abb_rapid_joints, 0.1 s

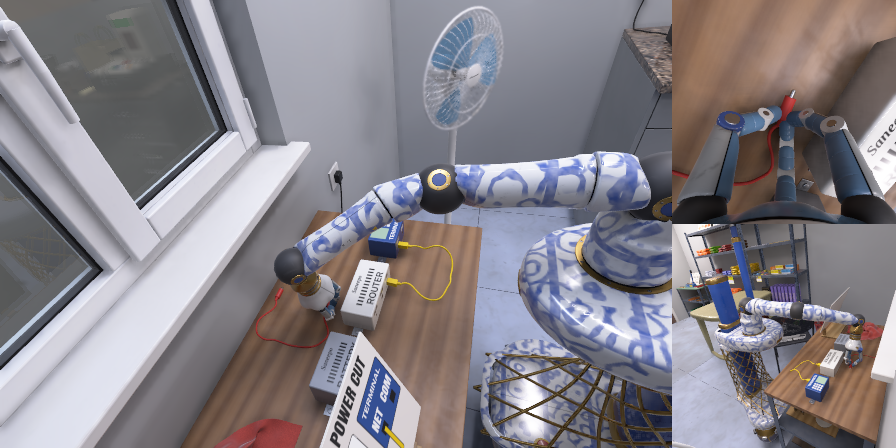R joints 0 89 58 43 102 -82 40, 657 115 14, -1 -31 -95, -100 -2 2, 5, tips 0 -12 145, 4 9 143, -6 8 143. Torso joints 543. Base. Camera 331 585 771, 36 -67 -65, -93 -34 -16
MoveAbsJ [0.3,88.8,57.8,43.2,101.7,-81.7,39.9], vmax, fine, tool0;
g_MoveTo 5.1;
Set_thumb [0.0,-11.9,144.9];
Set_index [4.3,9.4,143.5];
Set_middle [-5.7,7.5,142.7];
Set_torso [543.0];
Set_base [0.0,0.0,0.0];

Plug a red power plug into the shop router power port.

MoveAbsJ [-0.1,89.4,57.7,42.3,101.8,-81.8,39.4], vmax, fine, tool0;
g_MoveTo 35.6;
Set_thumb [0.0,20.4,121.1];
Set_index [-25.3,-14.6,109.4];
Set_middle [24.5,-14.5,110.2];
Set_base [-0.1,0.0,0.0];
